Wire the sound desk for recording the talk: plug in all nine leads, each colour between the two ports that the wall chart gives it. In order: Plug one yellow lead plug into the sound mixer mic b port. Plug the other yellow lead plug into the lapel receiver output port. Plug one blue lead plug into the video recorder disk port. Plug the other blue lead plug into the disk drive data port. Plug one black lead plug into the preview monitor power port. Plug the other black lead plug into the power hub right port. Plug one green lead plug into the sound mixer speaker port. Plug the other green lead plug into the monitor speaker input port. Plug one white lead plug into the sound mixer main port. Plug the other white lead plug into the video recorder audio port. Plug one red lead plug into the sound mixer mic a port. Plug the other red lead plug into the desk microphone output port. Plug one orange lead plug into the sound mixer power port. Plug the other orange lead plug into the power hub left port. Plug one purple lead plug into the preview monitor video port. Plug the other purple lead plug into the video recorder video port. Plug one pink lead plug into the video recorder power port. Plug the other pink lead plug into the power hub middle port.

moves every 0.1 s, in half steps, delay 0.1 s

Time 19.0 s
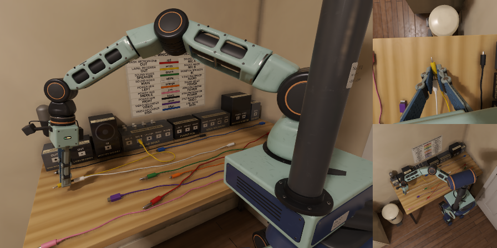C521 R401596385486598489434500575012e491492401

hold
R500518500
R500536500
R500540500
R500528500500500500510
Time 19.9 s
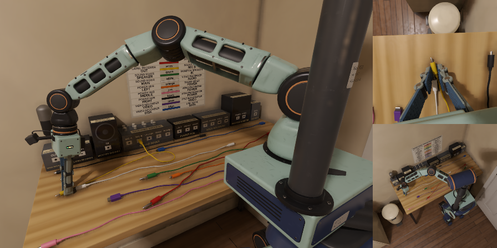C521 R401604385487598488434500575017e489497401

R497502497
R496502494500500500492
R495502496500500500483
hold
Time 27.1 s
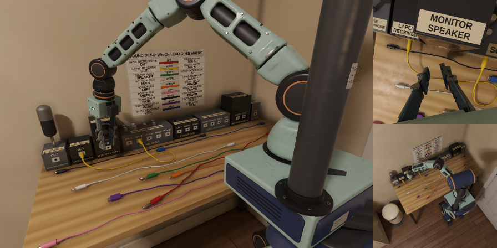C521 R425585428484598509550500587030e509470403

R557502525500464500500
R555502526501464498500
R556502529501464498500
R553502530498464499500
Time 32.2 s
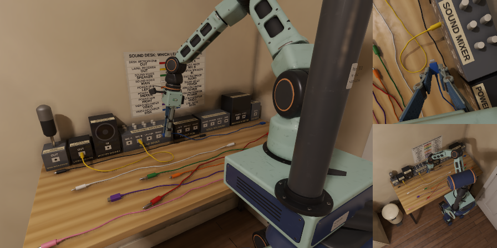C521 R480583457483598496473499596019e555461423

R570466537498536499500
R574480539498536499500
R575488541499536497500
R577492542501538498500
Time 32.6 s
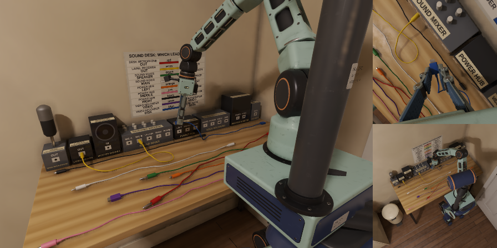C521 R496576465482598500500500600019e563456418

R578494540500538500500
R578496540500536500500e531492489
R581500541501536498500e528496492
R579504540501536498500
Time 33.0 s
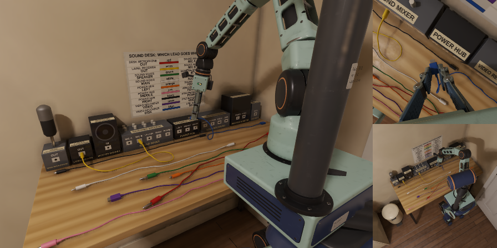C521 R513575474483598505528500596019e569454415

R579508542500538500500
R583512544500538500500
R585518542501536498500
R586522545501536498500
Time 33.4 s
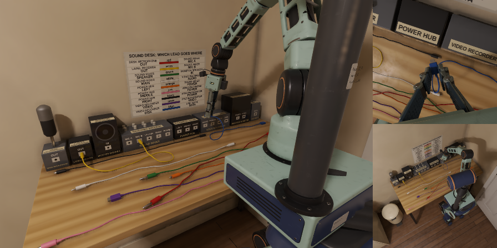C521 R531577483485598509554500584019e574455415

R588526547501538498500
R588530545500538500500
R585532544502536501500
R571536542503534499500
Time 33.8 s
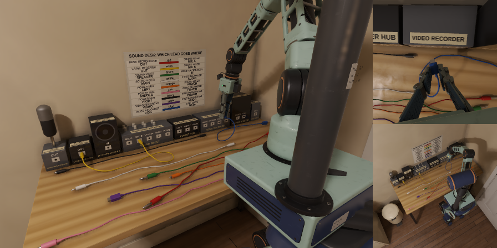C521 R550583493488599513576501565019e578459420

R548540539501530498500
R521540534501522498500
R503538530501516498500
R495524522
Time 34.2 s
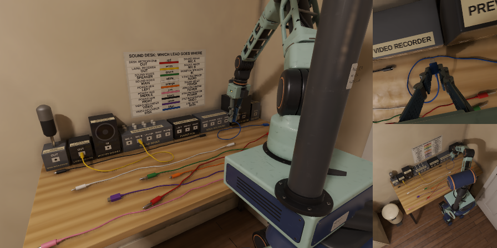C521 R559591501492599515587500549019e578465427

R496510513
R498502506502502501500
hold
hold
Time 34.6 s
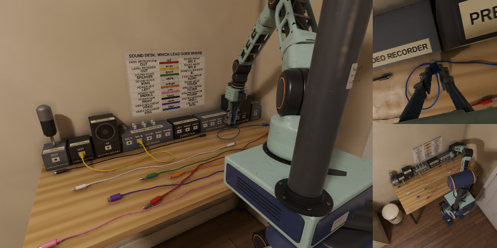C521 R559594503492598516589499546019e577467428

hold
R497502510
R494506517
R494506519
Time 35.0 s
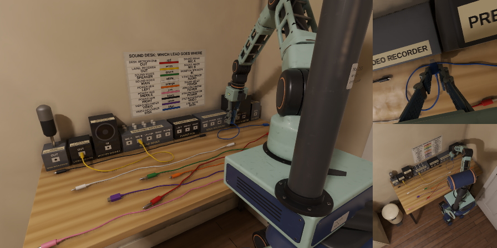C521 R558594505492598516589500546019e576468429

R493502517
R491498514
R490498518
R488498524
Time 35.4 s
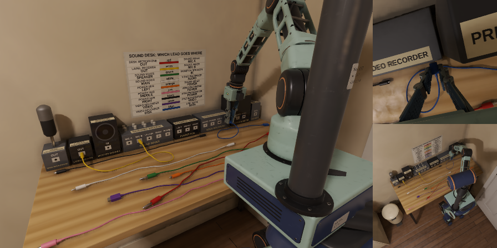C521 R557594507493599514589500546019e575470431

R486498525
R488498524
R491498516
R496500507
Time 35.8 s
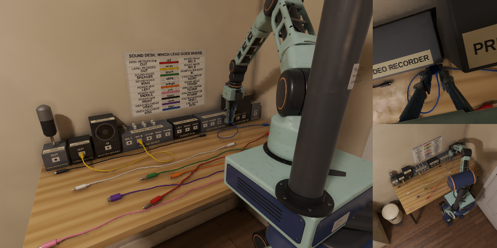C521 R557594509493599514589500546019e575471432

R501502496
R502502494
hold
R501502496
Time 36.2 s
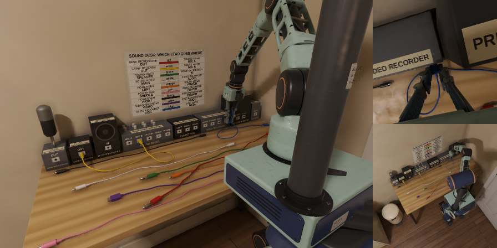C521 R557595508492598516589499546019e575470431

hold
R501502496497500501510
R501502498
R500498500
R501480496
R508462488501502498500
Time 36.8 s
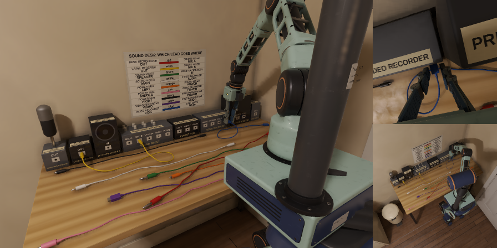C521 R557594508492598515589500546029e576469430

R524452485500512500500
R538454487500522500500
R546474494500530500500
R549492499500534500500
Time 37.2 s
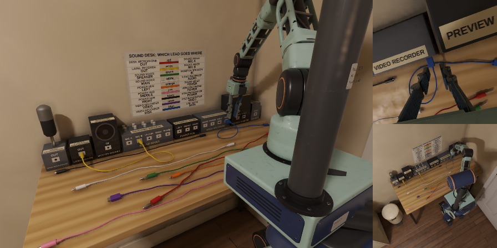C521 R563584505494598517594500535029e576462424

R547500505498536499500
R546500508498536499500e505504504
R543502510500536500500
R542502512500536500500
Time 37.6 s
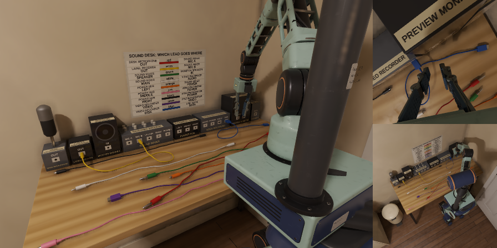C521 R573584506499598517600500509029e577463424

R540502513500536500500
R541502515500536500500
R541502517500534500500
R538502519500534500500
